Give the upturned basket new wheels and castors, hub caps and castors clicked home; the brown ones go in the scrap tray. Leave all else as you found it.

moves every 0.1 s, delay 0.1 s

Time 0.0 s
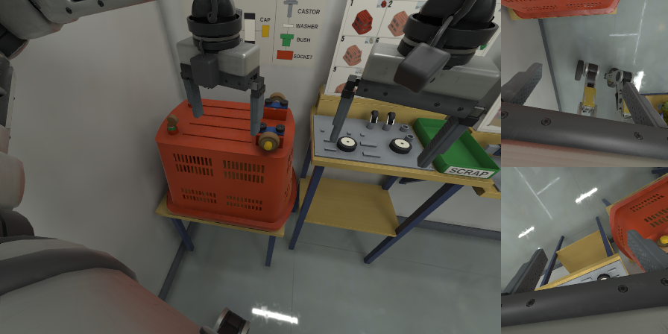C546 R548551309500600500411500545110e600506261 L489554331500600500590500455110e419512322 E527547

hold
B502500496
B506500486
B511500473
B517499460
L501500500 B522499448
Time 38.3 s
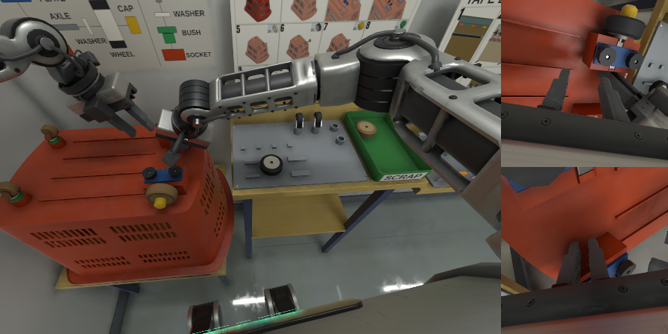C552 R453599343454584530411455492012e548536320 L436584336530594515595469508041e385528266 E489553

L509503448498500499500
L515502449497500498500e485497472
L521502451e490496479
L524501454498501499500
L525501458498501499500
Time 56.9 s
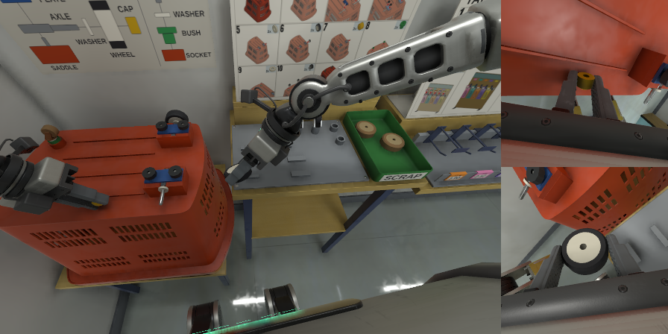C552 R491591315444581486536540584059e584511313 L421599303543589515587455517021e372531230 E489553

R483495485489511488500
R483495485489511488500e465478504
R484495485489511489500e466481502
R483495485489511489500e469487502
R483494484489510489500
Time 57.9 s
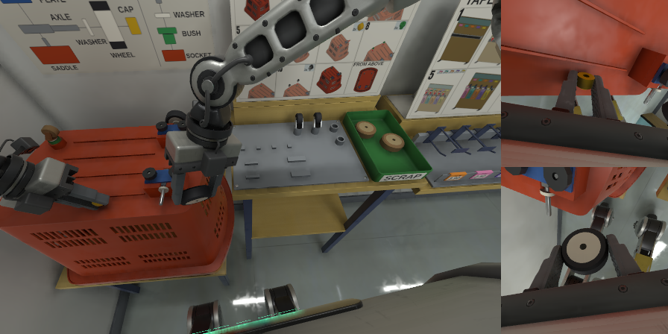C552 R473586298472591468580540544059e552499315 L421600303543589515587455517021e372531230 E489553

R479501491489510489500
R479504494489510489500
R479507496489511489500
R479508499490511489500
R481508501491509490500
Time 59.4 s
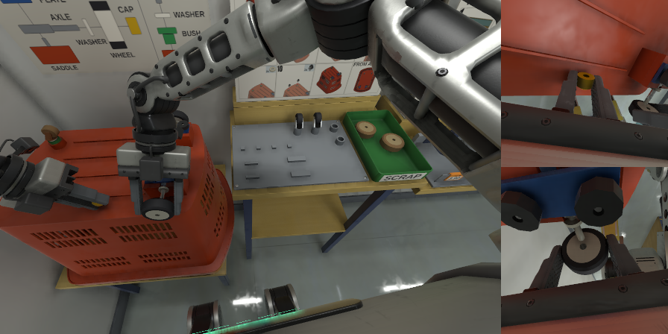C552 R456594294488584447598519508059e526514313 L421600303543589515587455517021e372531230 E489553

R499504502
R499501504
R499500507
R499500507
hold
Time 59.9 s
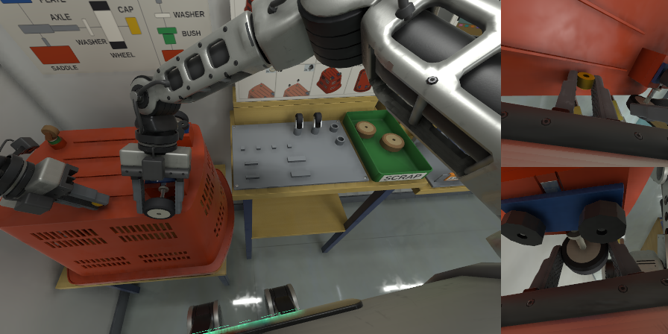C552 R456595296488584447598520508059e525516314 L421600303543589515587455517021e372531230 E489553

R500500502
hold
hold
R499501506
R498501510
R499500511
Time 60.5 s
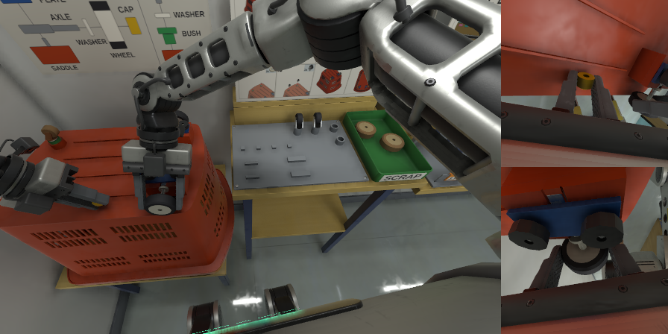C552 R455595299488584447598519508059e525517314 L421600303543589515587455517021e372531230 E489553

R499500510
R499501507
hold
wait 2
R500501501500500500510
R500501501500500500508
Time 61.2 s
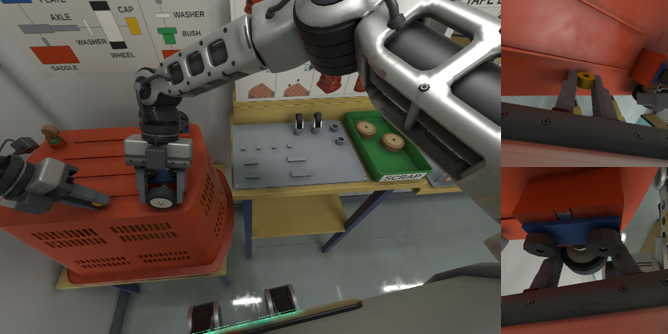C552 R455595302488584447598519508059e525518314 L421600303543589515587455517021e372531230 E489553

hold
R499500500
R500495500 L501501500
R501487501 L502492499
R504476504 L512486492500501502500
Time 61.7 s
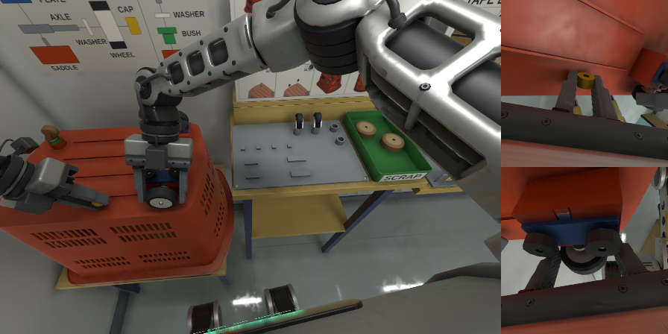C552 R455595302488584447598520508067e525518314 L421600302543589515588455517021e372531230 E489553

R505467507501500502500 L530487481500504504500
R503469518504502507500 L543492477499506506500
R499481532507503512500 L548495482498506506500e503500526
R496494540508503514500e516498505 L542498490499505505500e504499532
R495503541509503513500e513505505 L529500496499504504500
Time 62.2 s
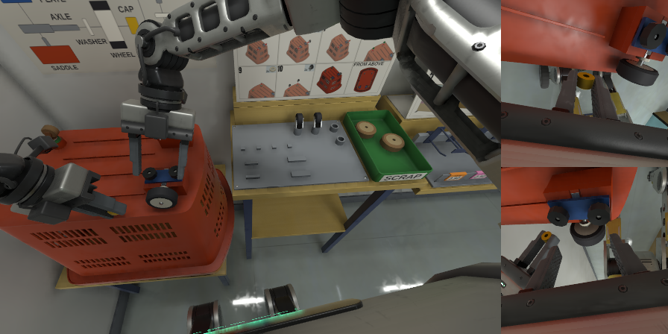C552 R457581310478585453595529507067e533509315 L438594294537592511592462511021e373530234 E489553

R496507533508503511500e511508505 L516500498
R498508521505502508500 L507500500500501500500
R498505512502501504500
R499502505501501502500
hold
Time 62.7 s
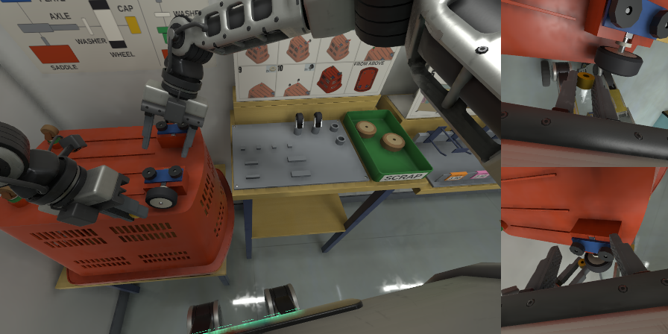C552 R455583325461585463589544508067e538512317 L447594293534594509594466508021e374530242 E489553

hold
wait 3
R499500499
hold
hold
hold
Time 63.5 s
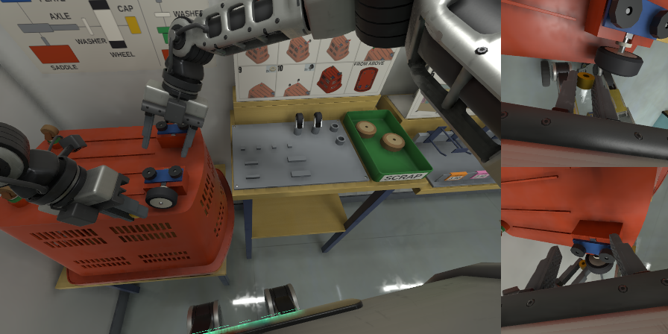C552 R454583325460584464589545508067e538512317 L447594293534594509594466508021e374530242 E489553

R501508499500500500460 L508501501
R501517498500500500460 L517502502
R501526498500500500460 L521502502
R500529498500500500486 L520502502
R500524497 L514501502
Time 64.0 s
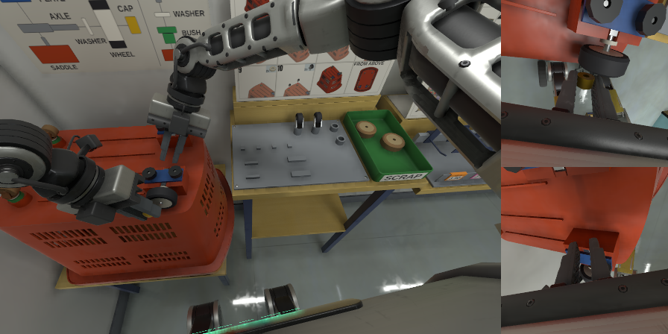C552 R455591324460584464589545508013e538516318 L454595294534594509594466508021e376531248 E489553

R500517498 L508501502501500500500
R500510499 L504500502
R500506500 L501500504
R500507500 L499500507
R500510499 L499500507
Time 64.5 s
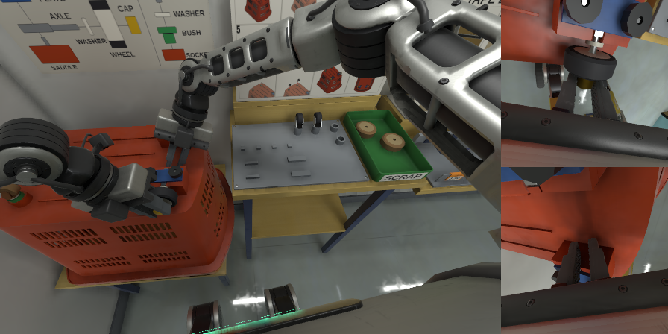C552 R455599324460584464589545507013e537521318 L457595296533594510594466508021e378532253 E489553

R500507500 L500500504
hold
hold
hold
L499500504
L499500508
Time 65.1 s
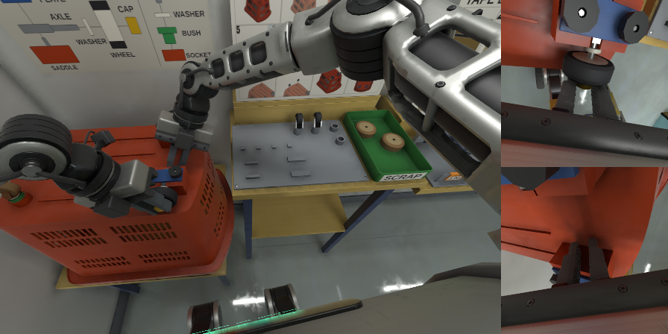C552 R455599324460584464589545507012e536523318 L457595297533594510594466508021e378532254 E489553

L499500510
L499500509
R500507499 L498500511
L498500511
L498500510
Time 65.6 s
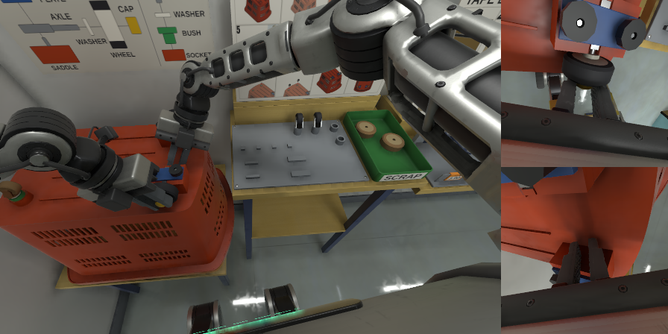C552 R455599325460584465589545508012e536522318 L457595300534594508594466507021e379533256 E489553

L499500508
R500506495498499499500 L499500501
L500500496
L500500492
L501500491
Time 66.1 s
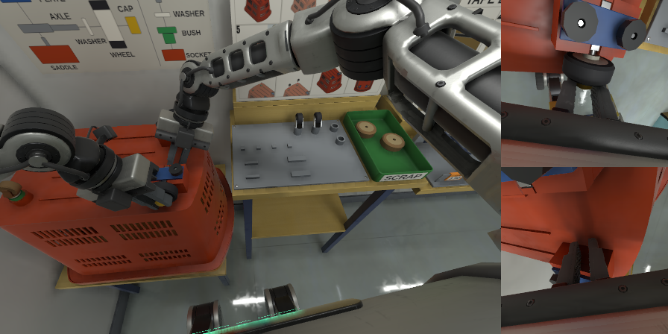C552 R455599325460585465589545508012e536522318 L456595300533594510594466508021e379533255 E489553

L501500492
hold
hold
L501500495498501500532
hold
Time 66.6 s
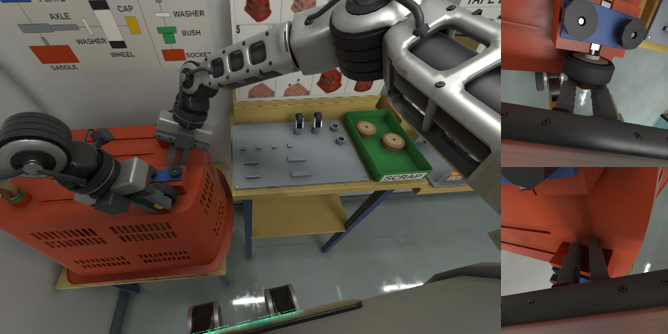C552 R455599324460584463589545507012e536523318 L456595298533594510594466508030e378533254 E489553

hold
hold
R501505499 L499500500
R502496500 L497493500
R504484501 L493484500
R506468504 L484476500500500503500
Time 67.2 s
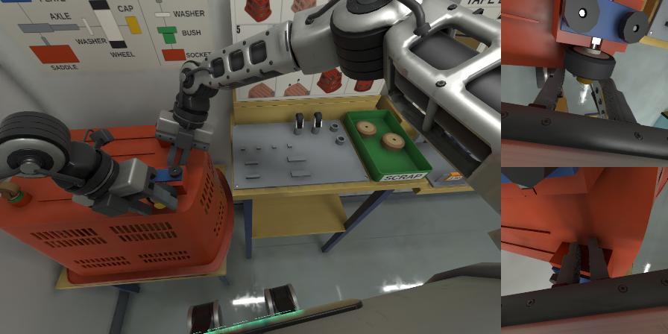C552 R455599324461584463589545508013e537522318 L456594297533594509594466508053e378532253 E489553

R509459504 L474473501500500506500e494482487
R521460502 L462482503499500511500
R535467498 L454494505499500515500
R545477494 L452500506499500517500
R551487491 L451500506499500518500
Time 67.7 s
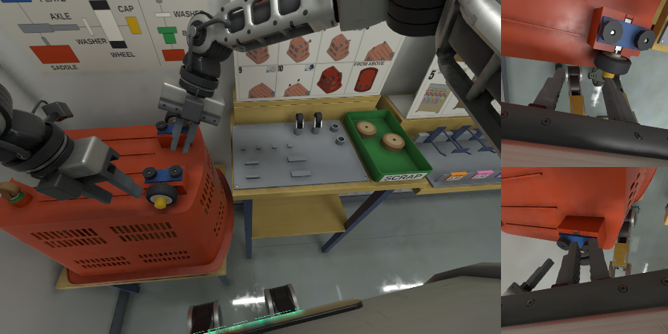C552 R465580325461585464589545508013e549508318 L440584298519598508598481508053e375526246 E489553

R554492491e550484491 L451500506498500518500
R555492491 L451500506498500518500
R555492490 L451499506499500519500
R555492490 L451499505499500519500
R555492490 L451499506499500518500
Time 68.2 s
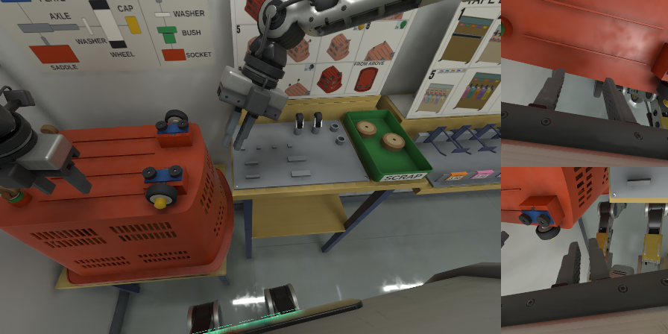C552 R494574320460584464589545507013e577500312 L413583301486599506599514508053e374524243 E489553

R554492490e552510475 L451498506499500518500e499496497
R555492491e553520472 L454498505499500517500
R555493491 L459498505500500515500
R553493491e542519466 L469499504500500512500
R548493492e536521467 L481499502500500508500
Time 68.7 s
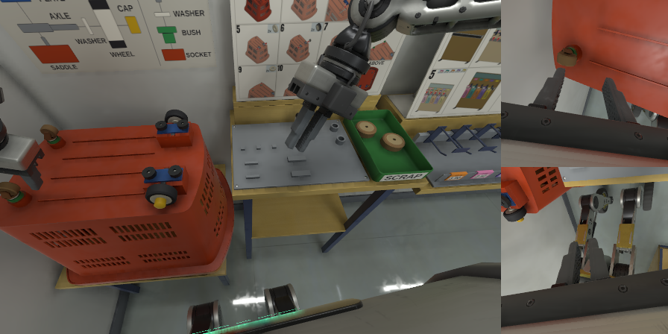C552 R524569315460584464589545507013e605505297 L387582304456590504590544508053e374523241 E489553

R537496494 L492500501
R523498496
R511499498
L500500500
hold
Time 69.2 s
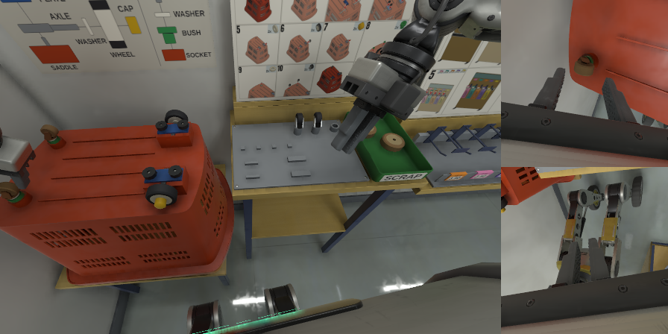C552 R540567312460584464589545508013e617513286 L382582304450587504586550507053e374523241 E489553

hold
L496506501500499500500
L493512502
L490517502500499500500
L489518501
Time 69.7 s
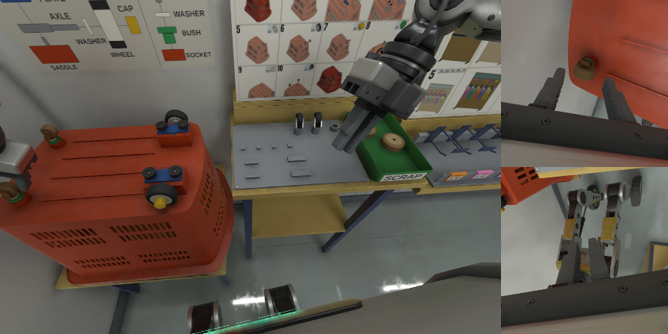C552 R541567312461584464589545508013e617513286 L380585305450586503586550508053e374524241 E489553

L491515500
L494511500
L497506500
hold
hold
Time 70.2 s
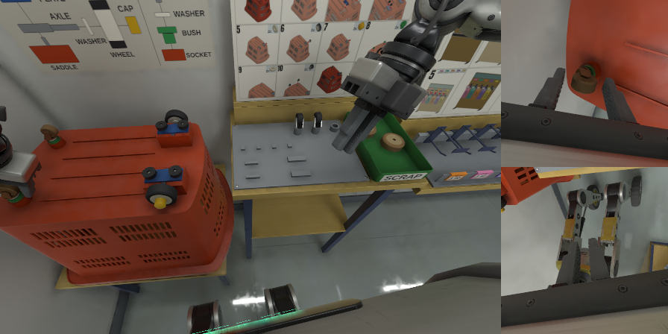C552 R541567312461584464589545508013e617513286 L377591305450586503586550509053e374526241 E489553

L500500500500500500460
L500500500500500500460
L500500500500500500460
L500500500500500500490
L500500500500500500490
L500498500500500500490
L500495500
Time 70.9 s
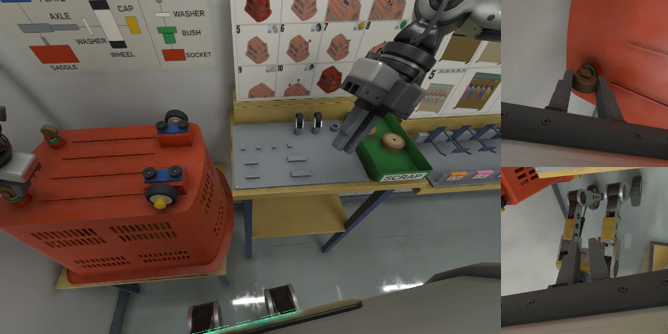C552 R541567312461584464589545508013e617513286 L377591305450586503586550509031e374526241 E489553

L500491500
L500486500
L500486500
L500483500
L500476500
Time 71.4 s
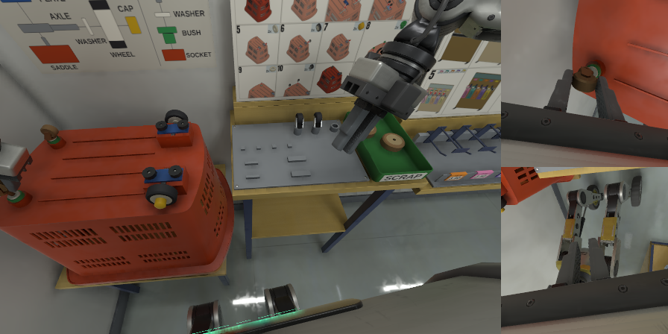C552 R541567312461584464589545508013e617513286 L377585305450586503586550509032e374525240 E489553

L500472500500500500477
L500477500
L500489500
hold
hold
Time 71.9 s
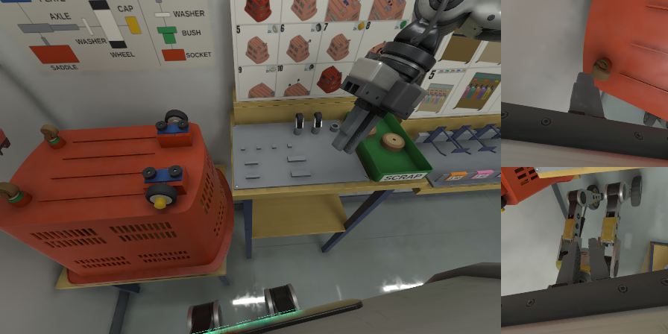C552 R541567312461584464589545508013e617513286 L377575305450587503586550509000e373523238 E489553

L502504499500501498540
L504508499500503495540
L505511499500504494540
L505512499501504493518
L504515499501504493500
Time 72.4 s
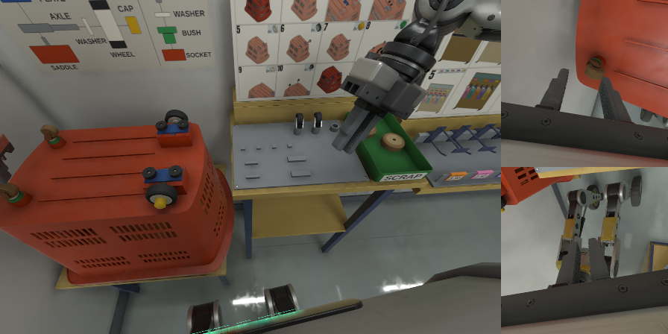C552 R541567312461584464589545508013e617513286 L379579305458590506591542504052e373524236 E489553

L502518498500504494500
L498521500500503496500
L494522501500501498500
L493520501
L495515501
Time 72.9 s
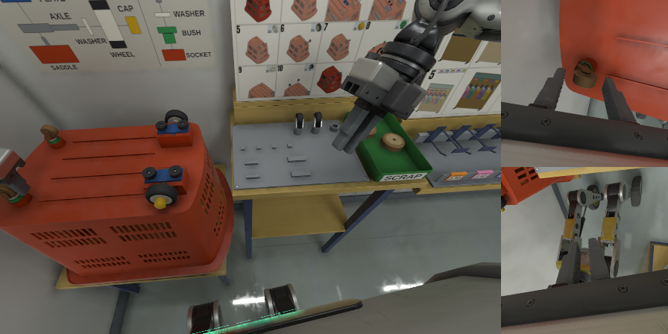C552 R541567312461584464589545508013e617513286 L377589305464593507593536501052e373526234 E489553

L497508501
hold
hold
hold
L500500500500500500460
L500500500500500500460
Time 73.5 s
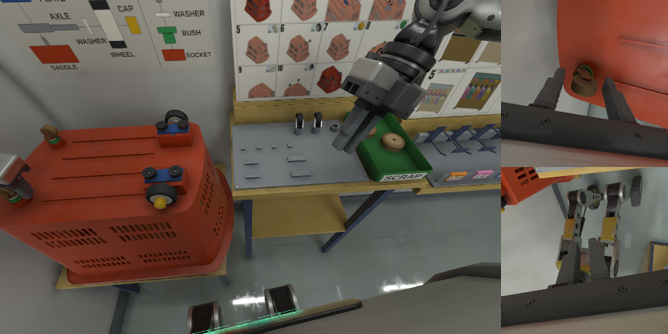C552 R541567312461584464589545508013e617513286 L376592305464593508593536501052e373527234 E489553

L500500500500500500460
L500500500500500500490
L500499500500500500490
L501497500500500500490
L501495500
L500493500
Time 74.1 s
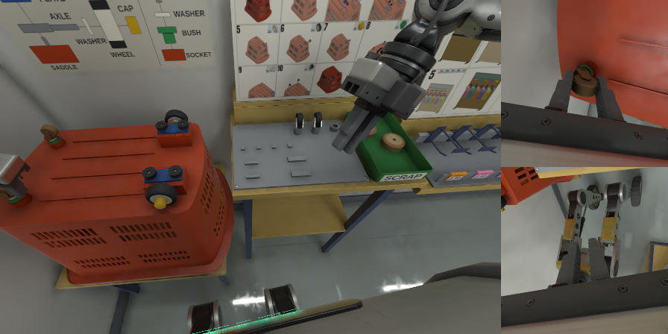C552 R541567312461584464589545508013e617513286 L376592305464593508593536501031e373527234 E489553

L500492500
L500490500
L500488500
L499486500
L499488500
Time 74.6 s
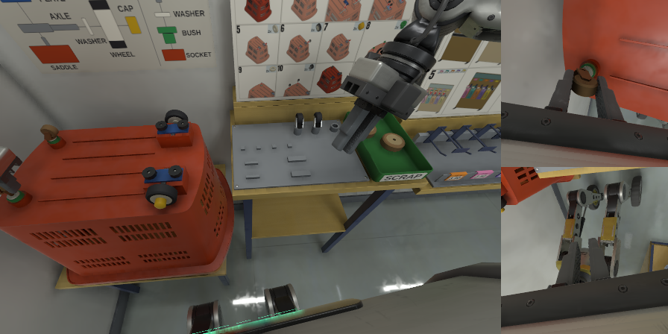C552 R541567312461584464589545508013e617513286 L376586305464593508593536501031e373525233 E489553

L500494500
hold
hold
L500489500
L500477500
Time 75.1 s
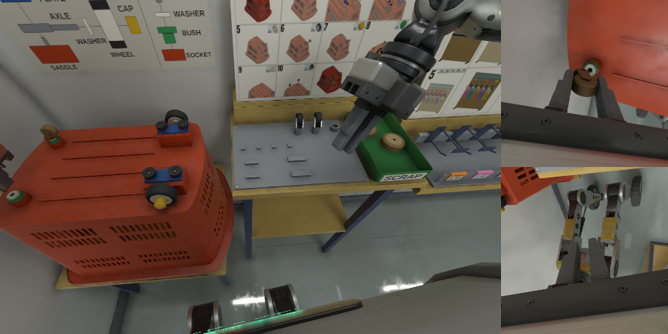C552 R541567312461584464589545508013e617513286 L376583305464593507593536501031e373525233 E489553

L500474500
L500478500
L500487501
hold
hold
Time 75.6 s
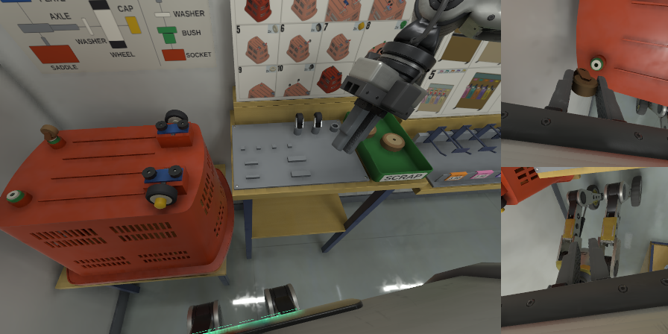C552 R541567312461584464589545508013e617513286 L376573305464593508593536501031e373523233 E489553

hold
B500500499
B499500493
B497500482
B495500469
L501499500 B493500456
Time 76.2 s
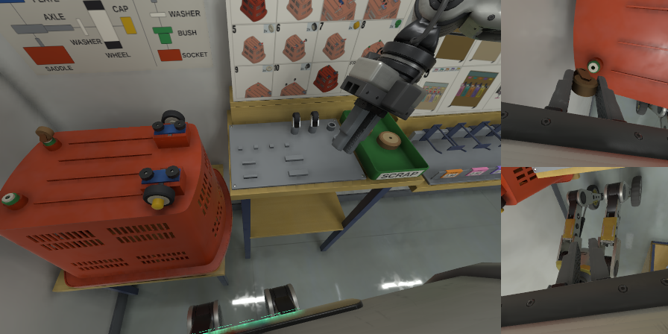C552 R541567312461584463589545508013e617513286 L376573305464593508593536501031e373523233 E489553

R501500500 B491500446
L501499501 B490501437
R501500499 B489501431
B489501427
L500500500 B488501426
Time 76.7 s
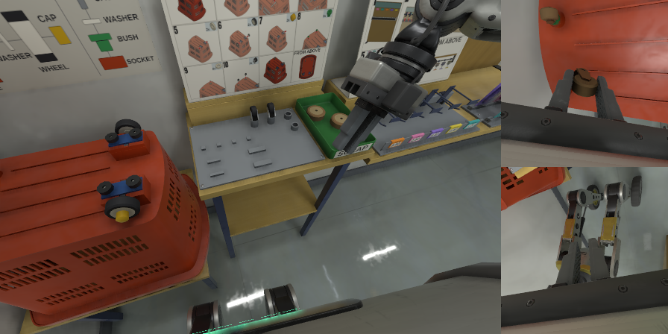C552 R541567312461584464589545508013e617513286 L377573305464593507593536501031e373523233 E489553

B488501427
B489501430
B490500436
B491500444
B493500454
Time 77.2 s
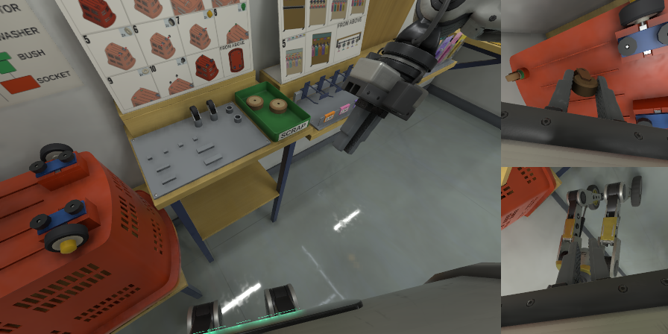C552 R541567312461584464589545508013e617513285 L377573305464593507593536501031e373523233 E489553

L500500499 B495501465
R499500501 B497500477
L499500499
R499500500 L499500499
R499500500
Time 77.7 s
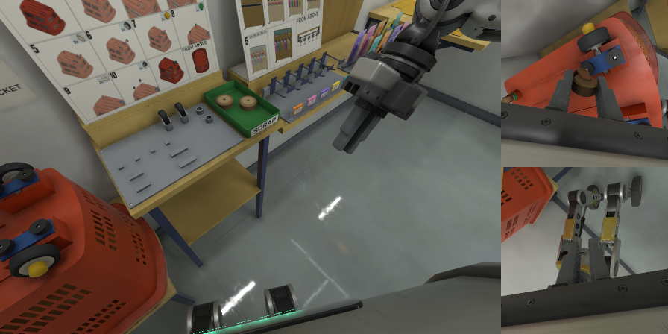C552 R541567312461584464589545508013e617513286 L376573305464593507593536501031e372523233 E489553

hold
hold
E501499
E515497
E543491
E577485
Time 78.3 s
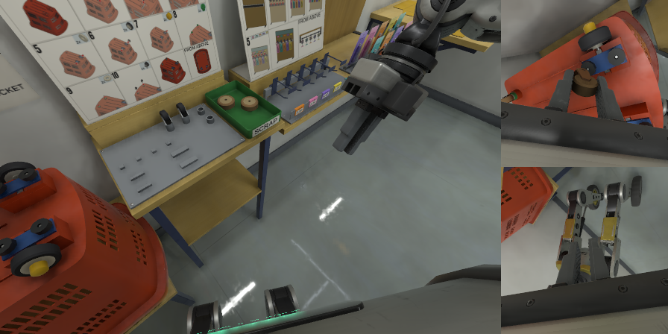C552 R542567312460584464589545506013e618513284 L377573307464593508593536499031e373523234 E490553

E606479
E622476
E621476
E604480
E573486
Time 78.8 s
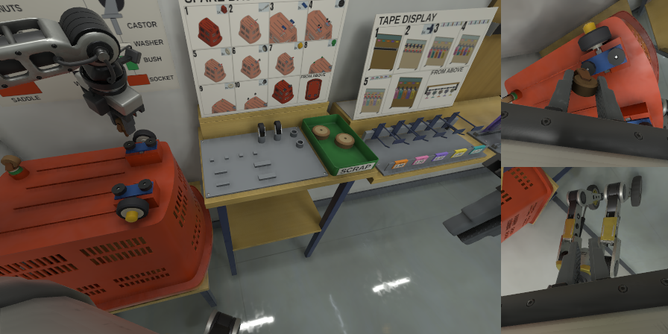C545 R579569273447584493577545455013e627515208 L441575362475593527577536447031e396525305 E524546

hold
hold
hold
hold
hold
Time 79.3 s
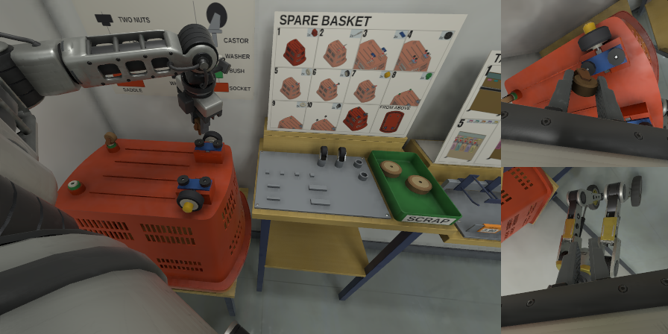C543 R586570257446584503567545441013e620516184 L467576371480593531565536433031e412526323 E535544

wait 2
L509501497500499498500
L521503493499499496500
L535505489499498493500
L546507486499497490500
L550508484498496490500
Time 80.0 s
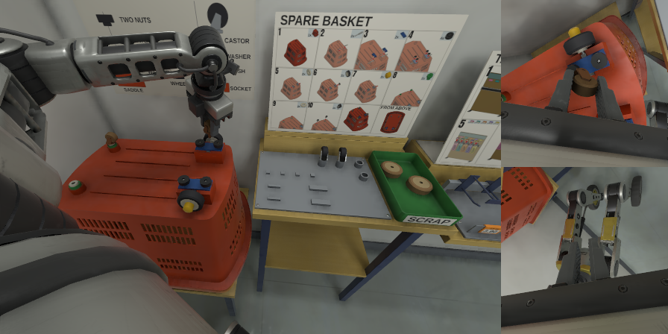C543 R586570257446584503567545441013e620516184 L476577368486594530569532434031e416526326 E535544

L552508483498496489500
L552508483499497489500
L552507484499497489500e529501512
L552507484498496488500e530502511
L552507484498496488500e531504509
